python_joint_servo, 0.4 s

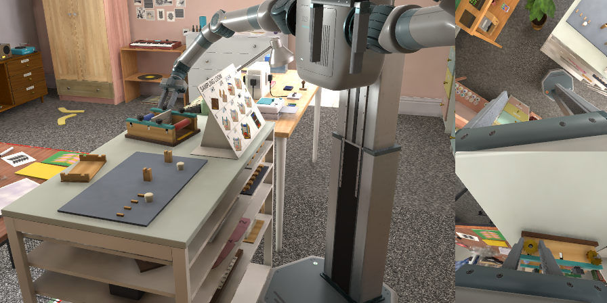R joints 51 82 -116 44 16 64 54, 403 -789 59, 58 42 -70, -58 81 0, 40. L joints 121 76 -83 123 -61 115 -125, 384 418 496, 0 0 -100, 0 -100 0, 128. Torso joints 855. Base. Camera 1022 1210 698, -40 -83 -38, -90 44 -2
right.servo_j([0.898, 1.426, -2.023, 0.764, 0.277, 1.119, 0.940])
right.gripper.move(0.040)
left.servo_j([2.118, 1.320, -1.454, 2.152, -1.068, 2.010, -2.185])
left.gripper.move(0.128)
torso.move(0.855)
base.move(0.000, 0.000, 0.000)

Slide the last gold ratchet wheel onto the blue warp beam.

right.servo_j([0.922, 1.430, -2.015, 0.794, 0.249, 1.089, 0.956])
right.gripper.move(0.030)
